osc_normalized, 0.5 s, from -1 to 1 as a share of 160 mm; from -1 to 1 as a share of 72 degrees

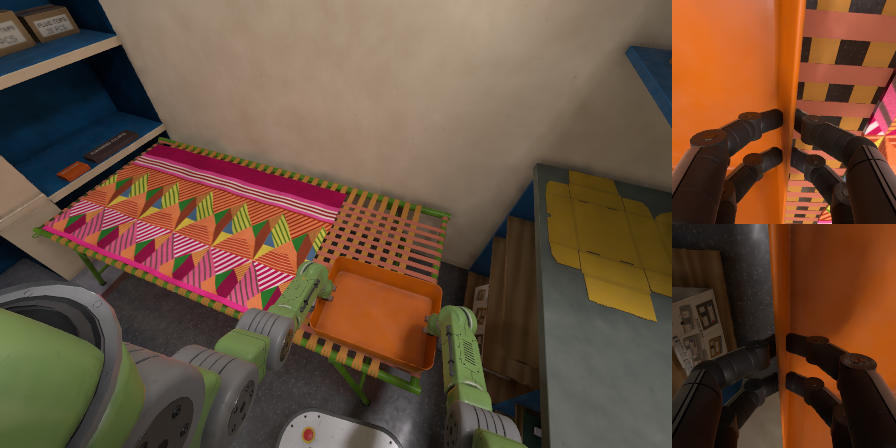R 518 -232 498, 27 -3 -96, 10 100 0, 0, tips 18 -6 145, 18 7 146, -18 6 146, -18 -7 146. L 559 178 498, 28 -3 -96, 9 100 0, 1, tips 18 9 148, 18 -7 146, -18 -7 147, -18 9 147. Base. Head 14 50. Camera 105 18 1467, 62 15 -77, 24 -97 0

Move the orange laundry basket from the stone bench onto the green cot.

[0.000, 0.000, 0.000, 0.000, 0.000, 0.000, 1.00, 0.000, 0.000, 0.000, 0.000, 0.000, 0.000, 0.000, 0.000, 0.000, 0.000, 0.000, 0.000, 0.000, 0.000, 0.000, 0.000, 0.000, 0.000, -1.00, 0.000, 0.445, -0.135, 0.000, -0.498, -0.122, 0.000, -0.473, -0.124, 0.000, 0.477, -0.120, 0.000, 0.000, 0.000, 0.000, 0.000]
